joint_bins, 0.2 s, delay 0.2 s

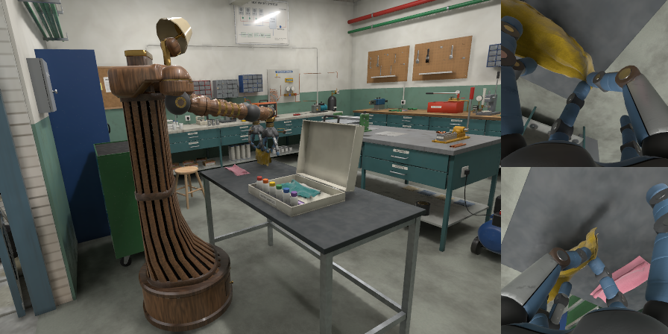R joints -19 78 -84 49 77 -87 -125, 680 308 132, 0 0 -100, -98 -22 0, 0, tips 0 1 176, 116 0 177, 0 21 175, -116 0 177. L joints 75 87 -103 104 83 -78 39, 614 498 133, 0 0 -100, -99 -15 0, 0, tips 0 18 176, 116 0 177, 0 -1 177, -116 0 177. Torso joints 363. Base. Camera 202 -1811 590, 14 96 -26, 99 -16 -5

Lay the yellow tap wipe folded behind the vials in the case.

132 123 126 136 125 130 133 0 128 128 128 128 128 128 128 128 128 128 128 128 130 125 123 131 123 131 131 0 128 128 128 128 128 128 128 128 128 128 128 128 128 128 128 128
